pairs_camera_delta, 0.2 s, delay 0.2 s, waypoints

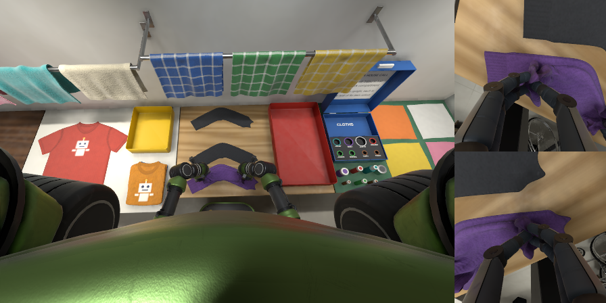R 98 133 987, 0 36 93, 91 39 -16, 0, tips 0 -7 146, 12 4 148, -12 5 147. L -133 135 973, -1 36 93, 86 -47 19, 0, tips 0 7 147, 12 -7 147, -12 -7 147. Base. Head 0 69. Camera 1016, 0 -36 -93

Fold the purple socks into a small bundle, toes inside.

R: position x=-8 y=-1 z=+6 rotation rx=+0.0 ry=+0.0 rz=+0.0 thumb thumb_x=+0 thumb_y=+21 thumb_z=-11 index index_x=+0 index_y=-17 index_z=-9 middle middle_x=+0 middle_y=-15 middle_z=-8 | L: position x=+12 y=-4 z=+8 rotation rx=-0.1 ry=+0.0 rz=+0.0 thumb thumb_x=+0 thumb_y=-20 thumb_z=-11 index index_x=+0 index_y=+15 index_z=-7 middle middle_x=+0 middle_y=+15 middle_z=-7 | base forward=+0 left=+0 turn_left=+0.0 | head pan=+0.1 tilt=-0.1
